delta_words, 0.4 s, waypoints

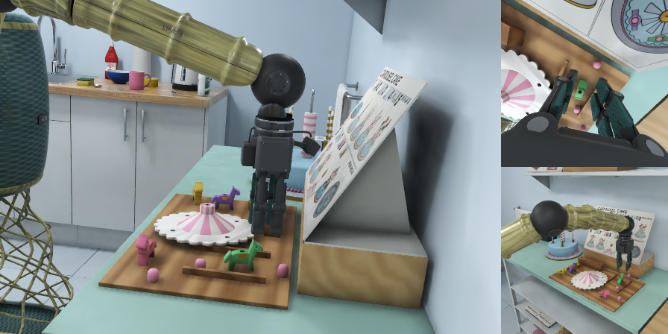R 49 301 817, 0 100 0, 9 0 -100, 35. Base. Camera 1244, 2 25 97, 100 -8 0

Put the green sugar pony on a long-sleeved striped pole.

R down 51 away 1 B500500500
